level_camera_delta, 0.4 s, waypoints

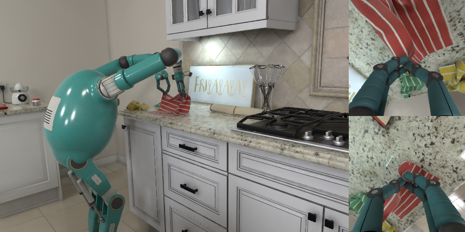R 49 199 1772, 18 97 13, -19 16 -97, 0, tips 0 -11 144, 12 2 145, -12 0 146. L -69 196 1915, 18 98 13, -98 18 -3, 0, tips 0 6 145, 12 -5 147, -12 -3 146. Base. Camera 1242, -1 19 98, 100 3 0

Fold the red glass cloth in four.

R516518514499499500500t500524486i500481489m500481488 L517517514499500501500t500474484i500522487m500520488
